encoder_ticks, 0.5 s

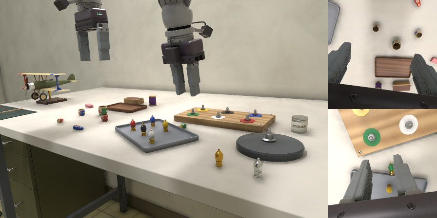R joints -19 57 9 61 -4 42 -159, 599 -10 94, 18 1 -98, 2 -100 -1, 36. L joints 6 24 21 88 0 47 -6, 485 235 188, 0 0 -100, 0 100 0, 94. Torso joints 695. Camera 103 -427 188, 68 70 -21, 71 -71 -4
1827,2700,2153,2748,1999,2527,242,36,2117,2326,2281,3045,2048,2588,1978,94,695

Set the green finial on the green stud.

1834,2713,2199,2787,2010,2465,254,36,2117,2325,2282,3046,2048,2587,1979,94,695
